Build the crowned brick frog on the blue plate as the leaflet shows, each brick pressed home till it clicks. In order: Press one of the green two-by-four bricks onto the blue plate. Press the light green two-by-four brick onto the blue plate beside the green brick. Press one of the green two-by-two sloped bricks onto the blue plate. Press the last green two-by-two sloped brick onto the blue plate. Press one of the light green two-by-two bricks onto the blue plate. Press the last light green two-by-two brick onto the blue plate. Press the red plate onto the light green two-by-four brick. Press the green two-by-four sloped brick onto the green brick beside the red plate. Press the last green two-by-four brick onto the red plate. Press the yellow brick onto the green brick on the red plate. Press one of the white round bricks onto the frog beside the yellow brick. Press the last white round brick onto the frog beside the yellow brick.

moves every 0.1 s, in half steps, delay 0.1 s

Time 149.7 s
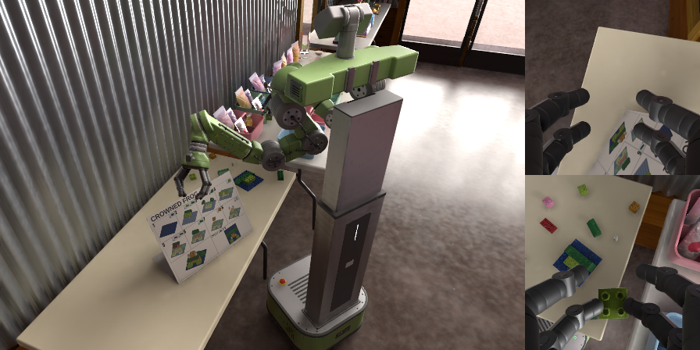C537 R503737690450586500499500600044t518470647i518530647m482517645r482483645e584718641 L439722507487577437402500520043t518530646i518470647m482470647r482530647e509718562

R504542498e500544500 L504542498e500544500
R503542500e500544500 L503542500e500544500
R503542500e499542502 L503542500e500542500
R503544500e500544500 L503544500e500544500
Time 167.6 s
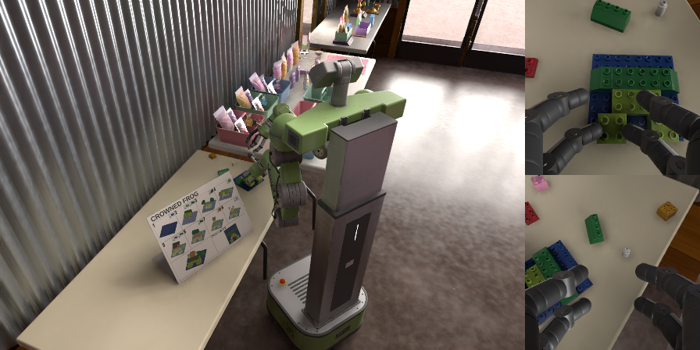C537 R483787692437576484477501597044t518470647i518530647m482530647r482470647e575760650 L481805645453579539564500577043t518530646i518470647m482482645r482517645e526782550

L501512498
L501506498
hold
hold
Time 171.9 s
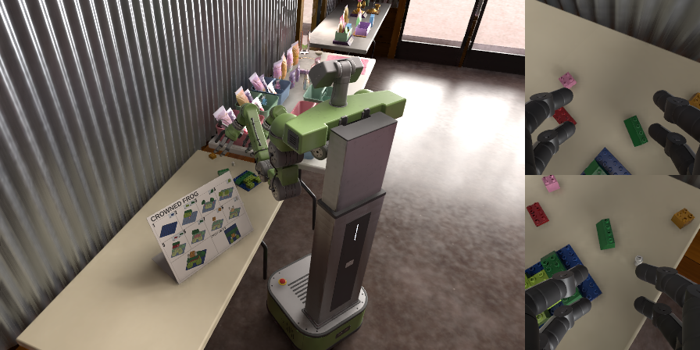C537 R476790682439577478468501595044t518470647i518530647m482530647r482470647e571761647 L440764658439579493488500599075t518546646i518455647m482454646r482545646e504755605

R444520411502476501500 L435432487499464502500
R443520408500476500500 L437436484500464503500
R443520408500476500500 L441440482499466504500
R445520412499476502500 L448442479499470504500
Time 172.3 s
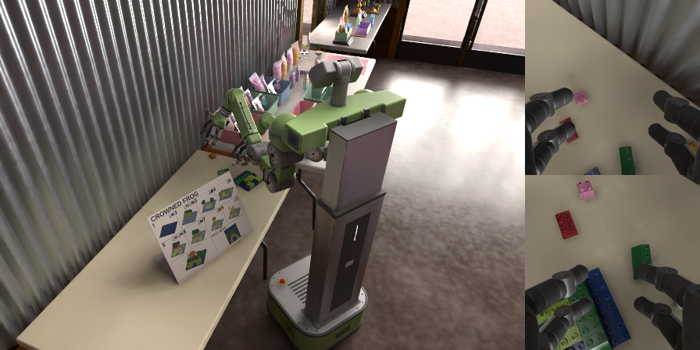C537 R465794665443577470454500589044t518470647i518530647m482530647r482470647e565761644 L428752655443579478464500593075t518546646i518455647m482454646r482545646e496742612

R447520414499476502500e475498494 L454448478499474504500e465430517
R451518419502478501500e454494485 L458454479499476504500
R453516425502480501500 L461458481500478503500
R460514433499482502500 L467464483499480502500
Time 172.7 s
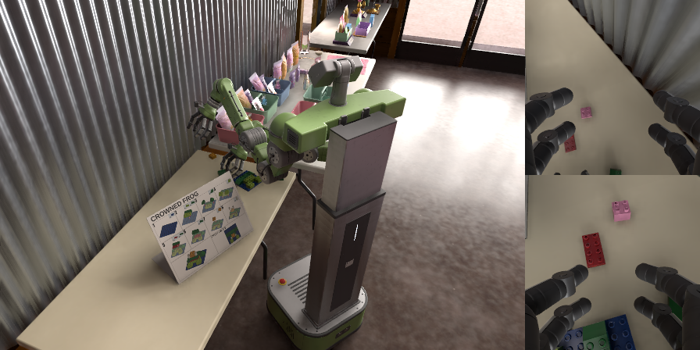C537 R452799645450577460437500578044t518470647i518530647m482530647r482470647e553758640 L416740650448577464444500583075t518546646i518455647m482454646r482545646e487725616

R464512441499484502500 L474466485499482502500
R469510447500488500500 L480472487499486502500
R475508457502490501500 L483476490500488503500
R481506466500490503500 L487482490500492503500
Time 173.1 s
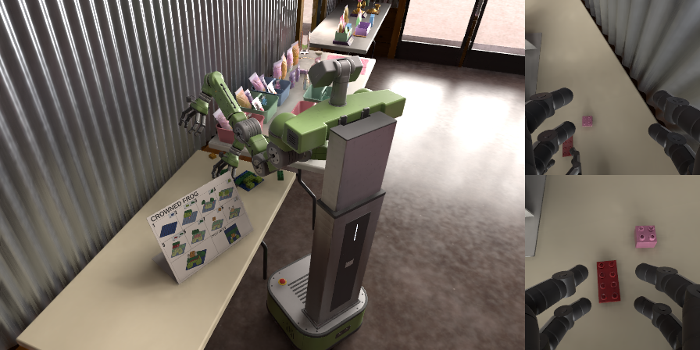C537 R445802633455577455430500571044t518470647i518530647m482530647r482470647e547756638 L410734647452577458434501575075t518546646i518455647m482454646r482545646e483718618

R484504471499492502500 L493486492499494502500
R489502477500494500500 L498492496
R494502485
R499500492
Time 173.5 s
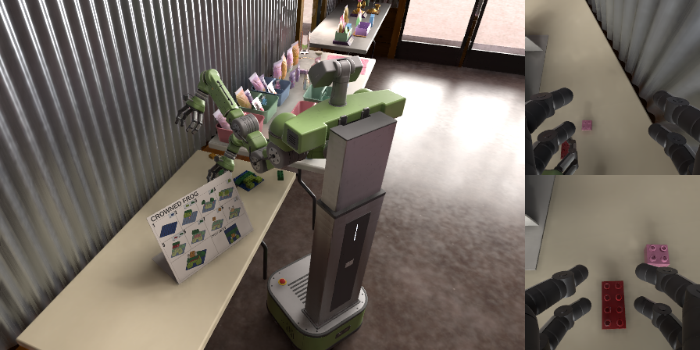C537 R441803627457577452425500567044t518470647i518530647m482530647r482470647e542753637 L407732646454576455431500572075t518546646i518455647m482454646r482545646e481715619

hold
hold
hold
hold
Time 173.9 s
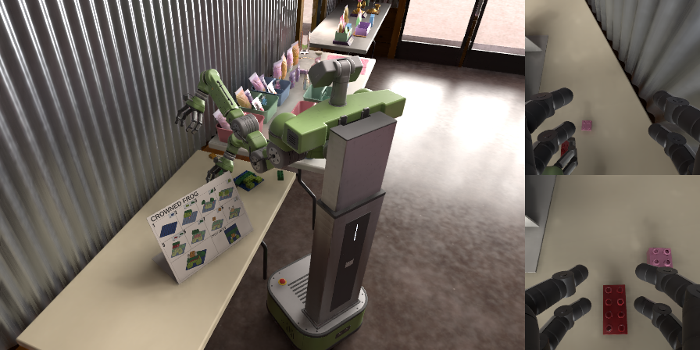C537 R440803626457577452425500566044t518470647i518530647m482530647r482470647e542753636 L407731646453576455431500572075t518546646i518455647m482454646r482545646e481715619

hold
L506498499
hold
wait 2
R503514502
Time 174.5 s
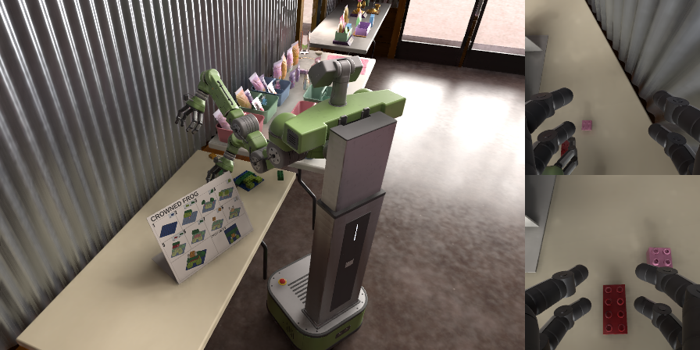C537 R440803626457577452425500566044t518470647i518530647m482530647r482470647e542753636 L408732646453576455431500572075t518546646i518455647m482454646r482545646e481715619

R502532504
R502538504
R502534501
R504526498
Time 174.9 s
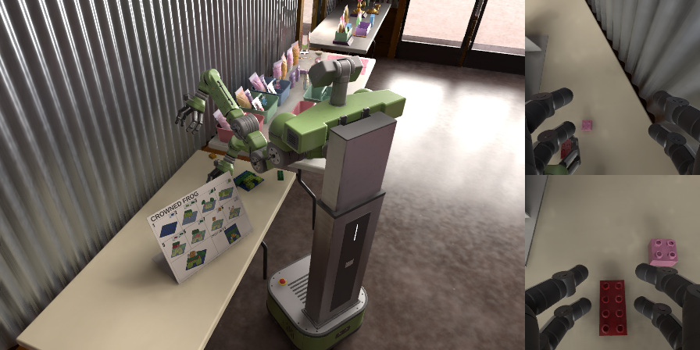C537 R440810627457577452425500566044t518470647i518530647m482530647r482470647e541754637 L407732646453576455431500572075t518546646i518455647m482454646r482545646e481715619

R504516498
R503506500
hold
R503498500
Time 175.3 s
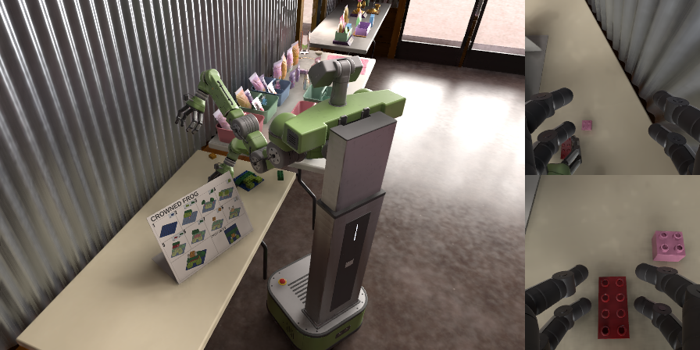C537 R440813627457577452425500566044t518470647i518530647m482530647r482470647e541755637 L408732646453576455431500572075t518546646i518455647m482454646r482545646e481715619

hold
Rm500492500r500509500
Rm500488499r500512499
Rm500484496r500516496
Rm500484495r500516495
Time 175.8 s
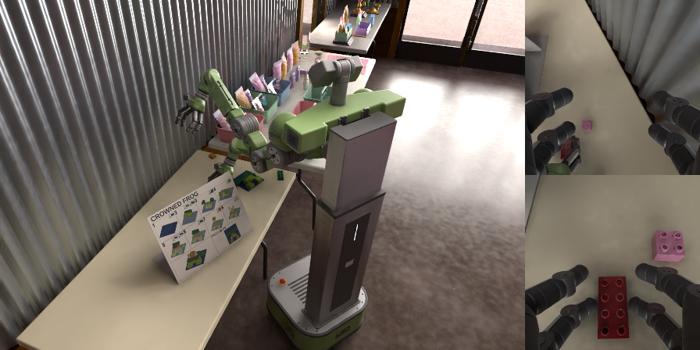C537 R440814627457577452425500566044t518470647i518530647m482521646r482479646e541755637 L407732646453576455431500572075t518546646i518455647m482454646r482545646e481715619

Rm500485494r500515494
Rm500485494r500515494
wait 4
R516482509500498500500
R530464517
R549454528499498502500
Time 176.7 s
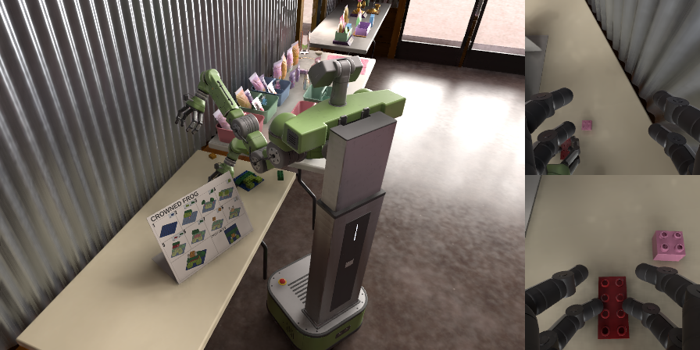C537 R441812627458577452425500566044t518470647i518530647m482517645r482482645e542755637 L407732646453576455431500572075t518546646i518455647m482454646r482545646e481715619

R563452539
R574460548500498500500
R579472551
R578486550498496499500
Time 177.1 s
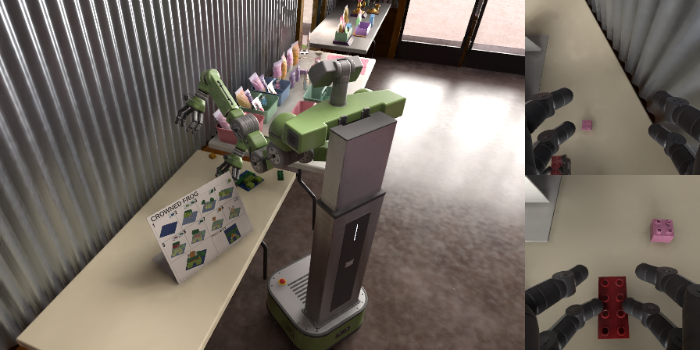C537 R453803635457576452424499565044t518470647i518530647m482517645r482482645e553759639 L408731646453576455431500572075t518546646i518455647m482454646r482545646e481715619

R573496546
R566500542 L503498500
R560502537498498499500
R551504532
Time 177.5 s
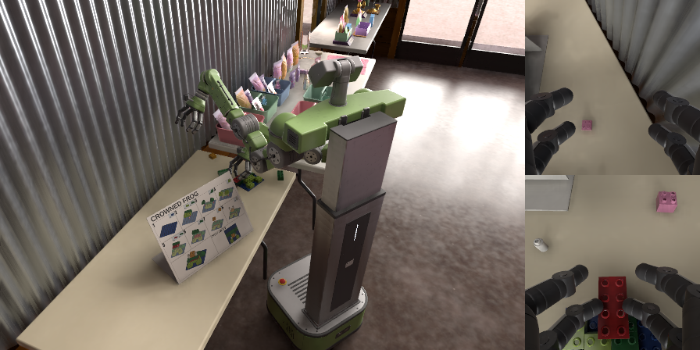C537 R470801646458576451423499564044t518470647i518530647m482517645r482482645e565762642 L407732646454576455431500572075t518546646i518455647m482454646r482545646e481715619

R543508527
R535508521500498500500
R528510516
R520508510500498500500
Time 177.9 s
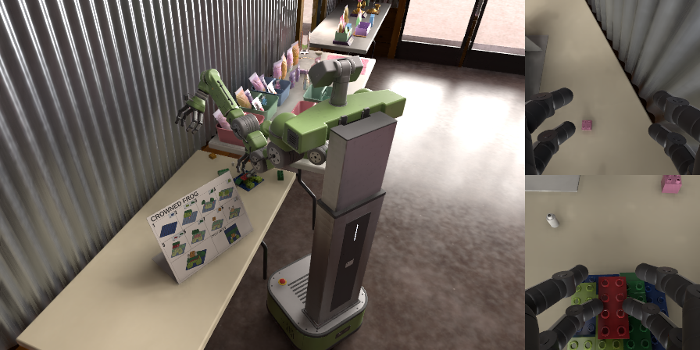C537 R477803651458576450423500564044t518470647i518530647m482517645r482482645e569763642 L408732646453576455431500572075t518546646i518455647m482454646r482545646e481715619

R514506508
hold
hold
R504500498
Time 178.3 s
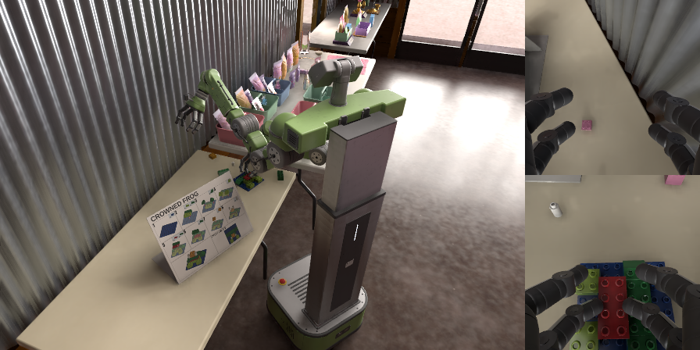C537 R480804653459576450422500563044t518470647i518530647m482517645r482482645e570764643 L408732646453576455431500572075t518546646i518455647m482454646r482545646e481715619

hold
R503498500
hold
R501502498
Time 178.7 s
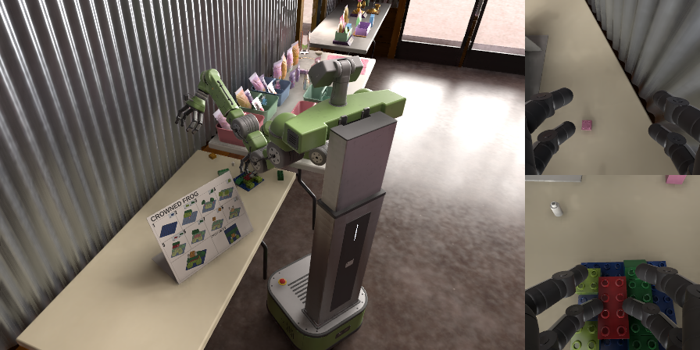C537 R480804653459576450422500563044t518470647i518530647m482517645r482482645e571764643 L408732646453576455431500572075t518546646i518455647m482454646r482545646e481715619

R501506498
R501508498
R501508498
R503506500
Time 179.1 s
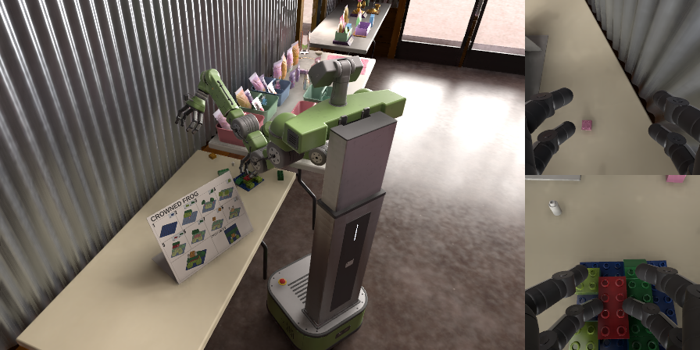C537 R480806653459576450422500563044t518470647i518530647m482517645r482482645e571764642 L408732646453576455431500572075t518546646i518455647m482454646r482545646e481715619

hold
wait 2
R501506498
R501512498e497510500
R503520500e499512502
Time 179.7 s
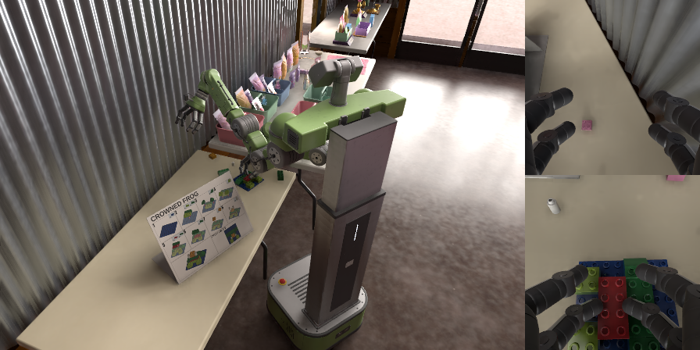C537 R480806653458576450422499563044t518470647i518530647m482517645r482482645e570765643 L408731646453576455431500572075t518546646i518455647m482454646r482545646e481715619

R504528498e500512500
R504536498e500510500
R504542498
R504538498
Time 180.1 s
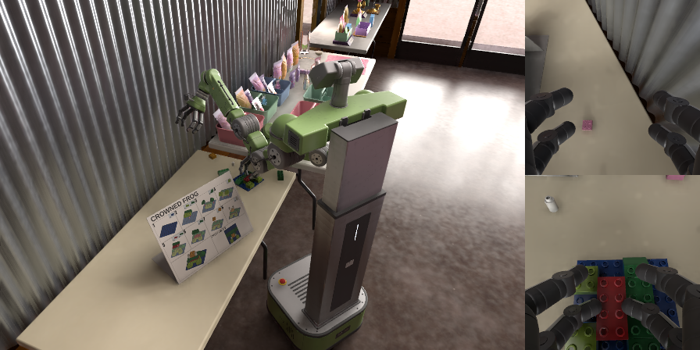C537 R479808653458576450422498563044t518470647i518530647m482516644r482481644e570766643 L408731646453576455431500572075t518546646i518455647m482454646r482545646e481715619

R507536498
R507526498
R507514498
R507504498500500497500
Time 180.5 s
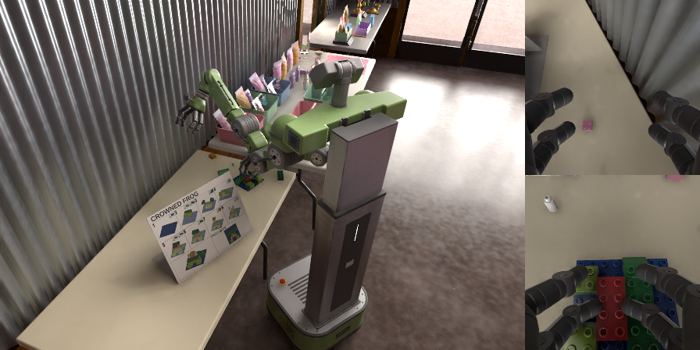C537 R479808653458576450423499563044t518470647i518530647m482516644r482481644e570766643 L408731646453576455431500572075t518546646i518455647m482454646r482545646e480715619

R507496498
R505496496
R504496498m500485494
hold
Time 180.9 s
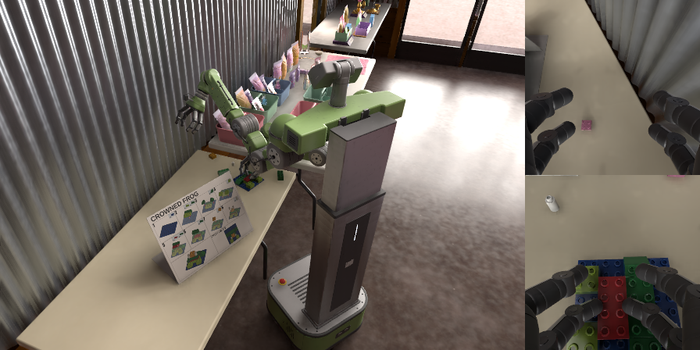C537 R480807653459576450423500563044t518470647i518530647m482517645r482482645e570765642 L407732646453576455431500572075t518546646i518455647m482454646r482545646e481715619

hold
R501498498
hold
Rm500506500r500494500
Rm500508499r500491499
Rm500507498r500492499
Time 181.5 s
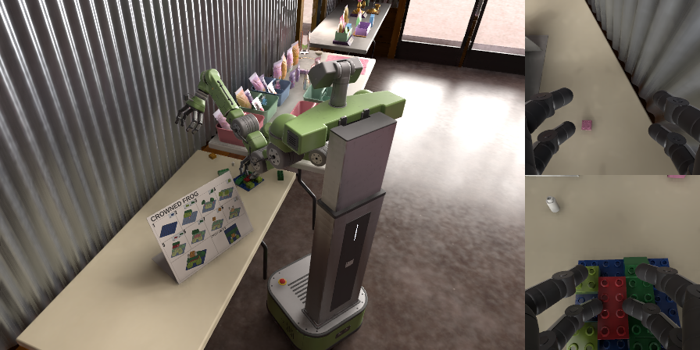C537 R480807653459576450423500563044t518470647i518530647m482520644r482479644e571765642 L408731646453576455431500572075t518546646i518455647m482454646r482545646e481715619

Rm500512501r500489501
Rm500508502r500494502
Rm500505503r500497502
hold
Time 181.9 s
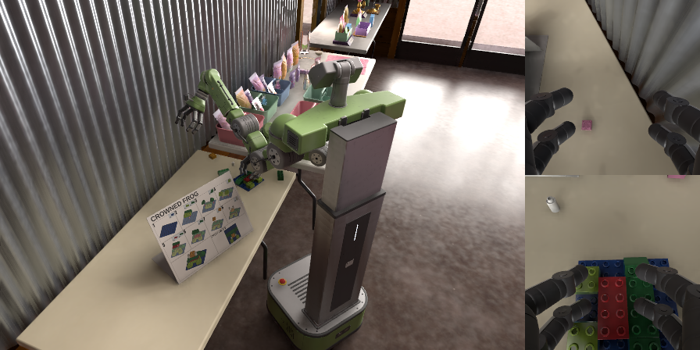C537 R480807653459576450423500563044t518470647i518530647m482530646r482470646e571765642 L408732646453576455431500572075t518546646i518455647m482454646r482545646e481715619

Rm500499501
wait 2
R506478505t500501500 L499520504505498496500
R513456512499502502500t500507498i500491498m500491498r500509498 L496542509509496492500
R525440526499504502500t500502500i500498500m500498500r500502500 L489564514511492488500
